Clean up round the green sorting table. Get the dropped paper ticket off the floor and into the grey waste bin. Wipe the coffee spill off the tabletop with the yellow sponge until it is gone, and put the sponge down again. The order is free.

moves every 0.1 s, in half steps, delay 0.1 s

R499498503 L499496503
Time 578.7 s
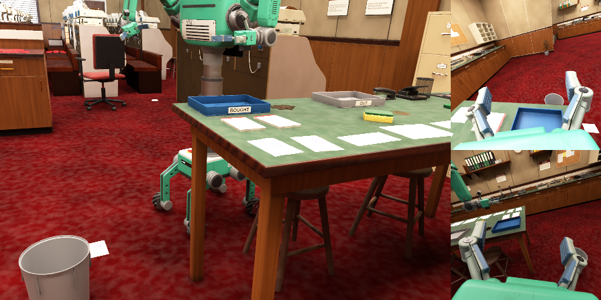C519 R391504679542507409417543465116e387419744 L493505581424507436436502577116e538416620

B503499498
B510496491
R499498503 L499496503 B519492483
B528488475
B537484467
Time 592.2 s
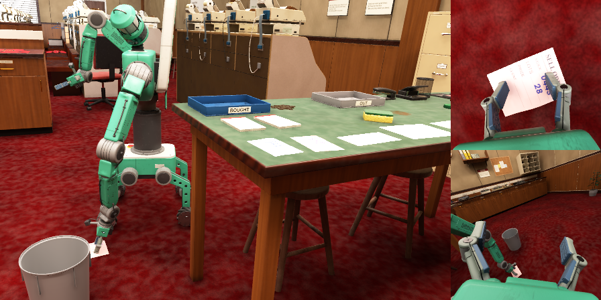C519 R281576730490507401411543512116e311491787 L345765630467594490470500595064e373631623

L499508503500502500490
L499506503500500500490
L501506502500500500490
hold
L500508500498500501490
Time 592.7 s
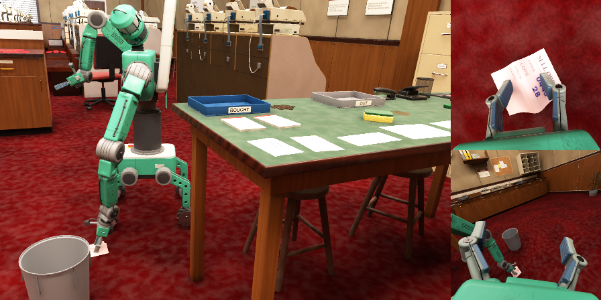C519 R281576730490507401411543512116e310491787 L345765630468594491470499595051e372631622

L501508502498500501490
L500508500500500500490
L502508499499500498490
L501508497497500499490
L501508497498500501490
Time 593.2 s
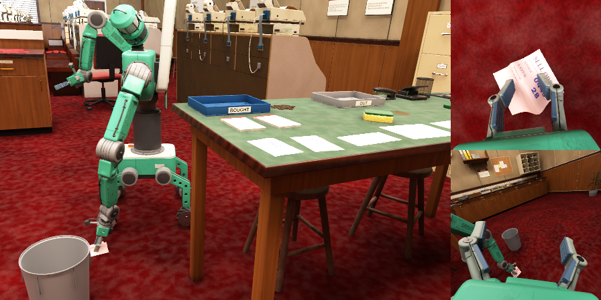C519 R281576730490507401411543512116e310491787 L345765630468594491470499595043e372631622

L501508497500500500490
L501508497500500500490
L500508500500500500490
L499508503500500500490
L499508503498502501491
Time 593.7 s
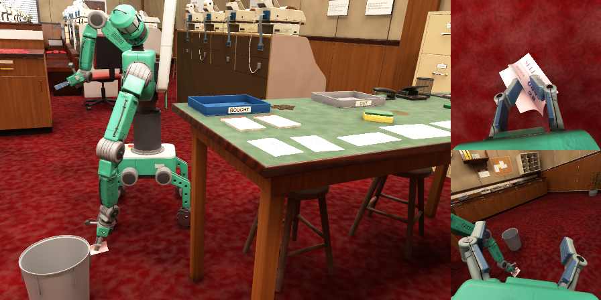C519 R281576730490507401411543512116e311491787 L345765630468594490470500595017e372631622

L498508501498502501491
L498508501500500500495
L499508498500500500495
hold
hold
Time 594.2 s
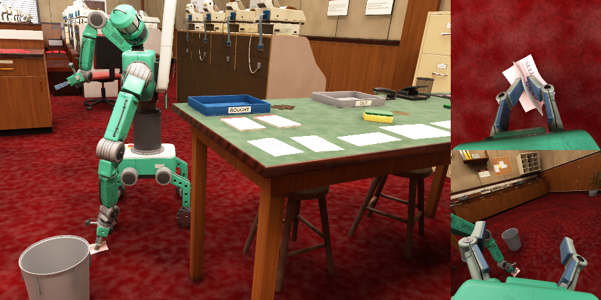C519 R281576730490507401411543512116e311491787 L345765630468594491470499596008e372631622

hold
hold
hold
L498478501
L497446499
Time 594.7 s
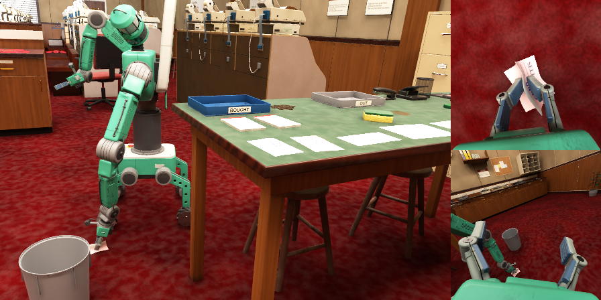C519 R281576730490507401411543512116e311491787 L345765630468594491471499596007e373631622

L496416493
L499398489
L498390480
L498390473500498500500
L498394464500494500500
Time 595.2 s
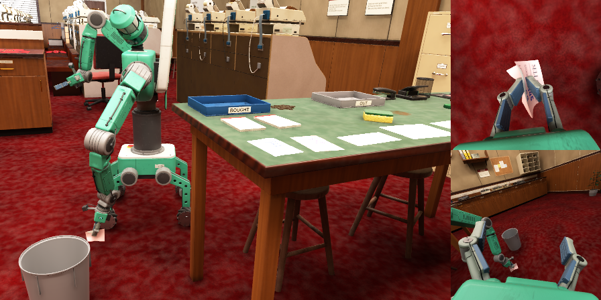C519 R281576729490507401411543512116e311491787 L344741627468594490471500596003e369614602

L496398456498490501500
L497402446498486501500
L495406438500482500500
L494410434500482500500
L495414431500484500500
